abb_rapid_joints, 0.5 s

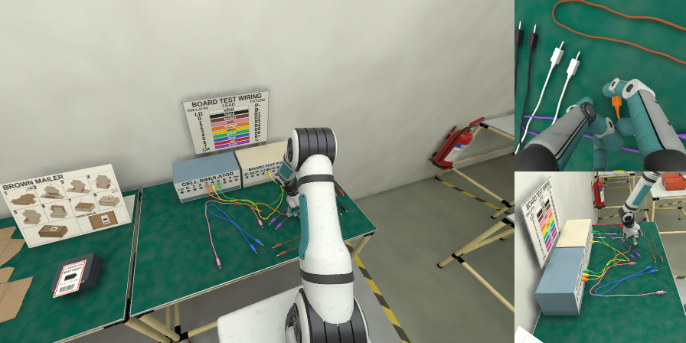R joints 17 50 99 -40 46 -42, 517 -260 895, -24 -41 -88, 47 74 -48, 39, tips 0 28 100, 18 -5 147, 16 22 109, -16 22 108, -17 -6 146. Torso joints 780. Base. Camera 21 159 1731, 69 -24 -68, -32 -95 0
MoveAbsJ [16.9,50.2,98.6,-40.3,45.9,-42.4], vmax, fine, tool0;
g_MoveTo 39.1;
Set_thumb [0.0,27.9,100.0];
Set_index [17.7,-5.1,146.5];
Set_middle [16.1,22.2,108.6];
Set_ring [-16.1,22.1,108.2];
Set_little [-17.2,-5.8,146.3];
Set_torso [779.6];
Set_base [0.0,0.0,0.0];

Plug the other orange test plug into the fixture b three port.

MoveAbsJ [14.8,56.0,86.0,-26.5,60.9,-33.0], vmax, fine, tool0;
g_MoveTo 39.4;
Set_thumb [0.0,28.5,99.8];
Set_index [17.6,-5.1,146.5];
Set_middle [15.7,22.2,109.0];
Set_ring [-15.6,22.2,107.8];
Set_little [-17.7,-5.7,145.9];
